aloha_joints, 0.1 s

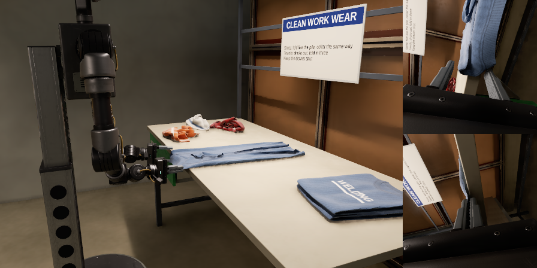R joints 0 12 -78 74 71 3 -63, 403 -95 823, 99 11 -7, -7 -1 -100, 4. L joints 5 21 -84 76 69 1 -55, 418 140 820, 98 -21 -7, -7 2 -100, 60. Torso joints 876. Base. Camera 14 -1445 1340, 33 91 -24, 94 -35 -1
[0.082, 0.370, -1.466, 1.323, 1.211, 0.020, -0.962, 0.55, -0.005, 0.208, -1.355, 1.283, 1.236, 0.050, -1.094, 0.03, 0.876, 0.000, 0.000, 0.000]

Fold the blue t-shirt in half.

[0.094, 0.367, -1.461, 1.317, 1.197, 0.013, -0.958, 0.55, -0.006, 0.208, -1.356, 1.284, 1.237, 0.051, -1.094, 0.00, 0.876, 0.000, 0.000, 0.000]
